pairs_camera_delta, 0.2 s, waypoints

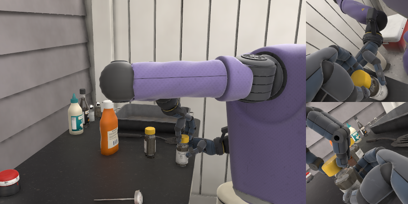R 109 176 1053, -81 37 -45, -55 -23 81, 35, tips 17 11 105, 26 62 107, 7 62 107. L 107 122 1031, -1 96 27, -69 19 -70, 30, tips 17 -15 106, 26 -60 106, 7 -60 106. Camera 488, 1 -97 -26

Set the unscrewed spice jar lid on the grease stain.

R: position x=+0 y=+4 z=+1 rotation rx=+0.1 ry=+0.2 rz=-0.3 grip=-15 thumb thumb_x=+2 thumb_y=+38 thumb_z=-13 index index_x=+0 index_y=-26 index_z=-12 middle middle_x=+0 middle_y=-16 middle_z=-5 | L: position x=+1 y=-6 z=-1 rotation rx=+0.0 ry=-8.5 rz=-2.3 grip=-15 thumb thumb_x=+5 thumb_y=-38 thumb_z=-15 index index_x=+0 index_y=+26 index_z=-12 middle middle_x=+0 middle_y=+15 middle_z=-5
